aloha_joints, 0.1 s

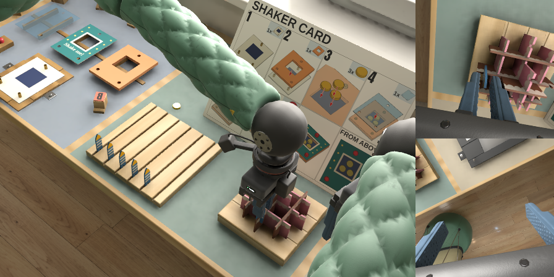R joints -9 117 16 106 117 -88 21, 634 -577 283, 0 0 -100, 0 -100 0, 110. L joints 108 -7 -105 80 -69 77 4, 692 -343 97, 0 0 -100, 98 22 0, 16. Torso joints 466. Camera 223 -719 903, 45 52 -73, 79 -61 5
[1.890, -0.121, -1.838, 1.391, -1.201, 1.338, 0.077, 0.14, -0.163, 2.037, 0.286, 1.845, 2.034, -1.535, 0.373, 1.00, 0.466]

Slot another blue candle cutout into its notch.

[1.901, -0.119, -1.827, 1.389, -1.193, 1.351, 0.074, 0.14, -0.163, 2.037, 0.286, 1.846, 2.033, -1.535, 0.373, 1.00, 0.466]
